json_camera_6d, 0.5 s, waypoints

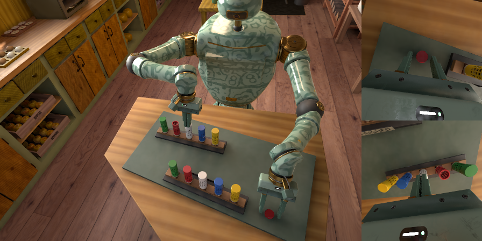R 27 13 904, 4 79 61, -93 -20 32, 3. L 298 302 737, -9 94 34, -93 -20 31, 46. Base. Camera 808, -11 -67 -74
{"right": {"position": [0.027, 0.013, 0.904], "rotation": [-0.372, 0.581, -0.724, -0.927, -0.197, 0.318], "gripper": 0.003}, "left": {"position": [0.298, 0.302, 0.737], "rotation": [-0.363, 0.287, -0.887, -0.928, -0.200, 0.315], "gripper": 0.046}, "base": [0.000, 0.000, 0.000]}

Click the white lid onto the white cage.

{"right": {"position": [0.025, 0.014, 0.906], "rotation": [-0.371, 0.590, -0.717, -0.928, -0.198, 0.317], "gripper": 0.006}, "left": {"position": [0.298, 0.304, 0.736], "rotation": [-0.363, 0.289, -0.886, -0.928, -0.200, 0.315], "gripper": 0.046}, "base": [0.000, -0.001, -0.001]}
